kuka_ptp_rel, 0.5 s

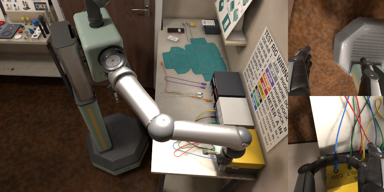R joints 103 85 -111 66 -81 16 5, 405 -667 908, 9 18 -98, 39 90 20, 0, tips 0 -10 128, 23 85 141, 0 7 131, -23 86 141. L joints 29 41 -128 90 -3 -41 -150, 97 254 471, 0 0 -100, 0 -100 0, 126, tips 0 76 145, 23 -74 147, 0 -74 147, -23 -74 147. Torso joints 732. Base. Camera -42 -901 1891, 21 58 -79, 93 -36 -2

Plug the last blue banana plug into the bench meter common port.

R: PTP_REL {A1 0.38, A2 -4.33, A3 -3.16, A4 -5.61, A5 1.14, A6 2.97, A7 -1.35}
R: SET_thumb({thumb_x 0.0, thumb_y 2.0, thumb_z -1.4})
R: SET_index({index_x 0.0, index_y -5.0, index_z 2.5})
R: SET_middle({middle_x 0.0, middle_y -3.6, middle_z -2.5})
R: SET_ring({ring_x 0.0, ring_y -5.3, ring_z 2.9})
L: PTP_REL {A1 0.05, A2 -0.03, A3 0.14, A4 -0.01, A5 -0.34, A6 0.02, A7 0.14}
SET_base({forward -0.3, left 0.2, turn_left -0.06})
